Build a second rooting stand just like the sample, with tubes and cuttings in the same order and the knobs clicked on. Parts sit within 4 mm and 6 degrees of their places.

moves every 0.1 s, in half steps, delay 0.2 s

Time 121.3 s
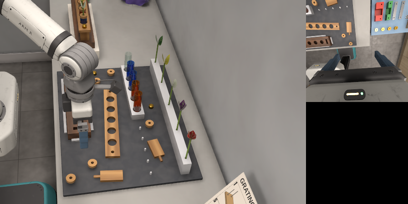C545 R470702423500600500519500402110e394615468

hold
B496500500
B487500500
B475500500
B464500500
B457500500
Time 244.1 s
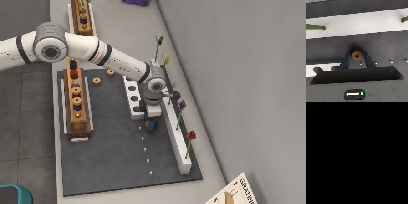C545 R522781502500600500519500402038e440681488

hold
hold
hold
R498480500
R494460501
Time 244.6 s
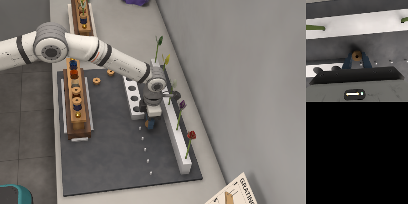C545 R522781502500600500519500402029e440681488

R479446507
R458444512
R433446521
R414448527
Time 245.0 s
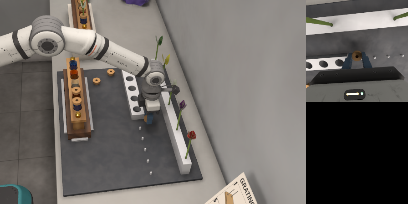C545 R519773503500600500519500402029e438675488

R402454530
R399458533
R397462532
R397464532
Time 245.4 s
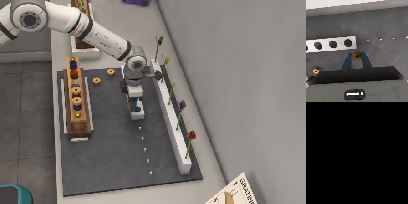C545 R501763508500600500519500402029e427656491

R397464532
R397464534
R397462534
R399464533
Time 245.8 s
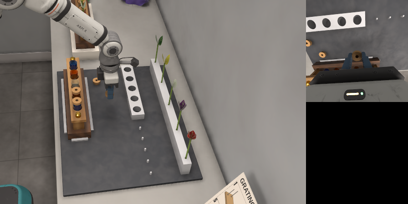C545 R480755515500600500519500402029e412641493

R401464533
R404468530
R424478525
R447492517
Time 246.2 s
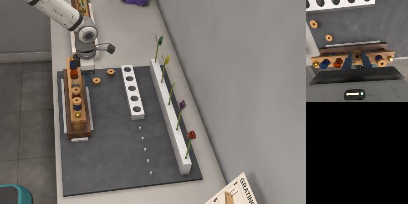C545 R459748522500600500519500402029e397629494

R474504511
R491508504
R498506500
hold
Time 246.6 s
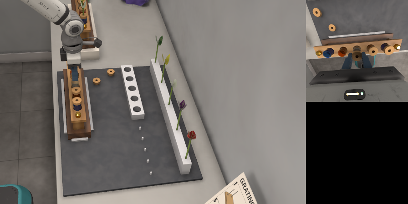C545 R449747525500600500519500402029e388625494

hold
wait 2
R502508500
R502518500
R502522500
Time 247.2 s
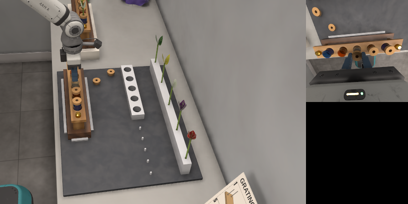C545 R449747525500600500519500402029e389625495

R500520500
R500516500
R500512500
R500506500
